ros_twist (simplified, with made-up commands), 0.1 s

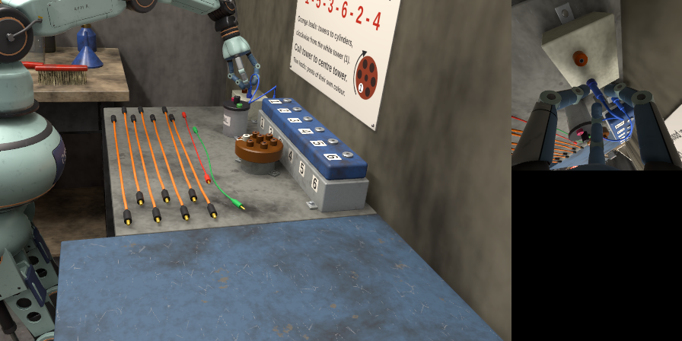R 666 309 116, 32 -35 -88, 57 -67 47, 26, tips 0 -21 147, 18 11 146, -19 11 147. Base. Camera 192 -1217 552, 30 86 -42, 95 -29 8

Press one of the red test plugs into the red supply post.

twist: {linear: {x: -0.082, y: 0.076, z: 0.067}, angular: {x: 0.35, y: 0.04, z: -0.15}}
gripper: {position: 0.018}
thumb: {thumb_x: 0.000, thumb_y: -0.035, thumb_z: 0.008}
index: {index_x: 0.048, index_y: 0.029, index_z: 0.019}
middle: {middle_x: -0.046, middle_y: 0.018, middle_z: 0.019}
cmd_vel: {linear: {x: 0.000, y: 0.000}, angular: {z: 0.00}}
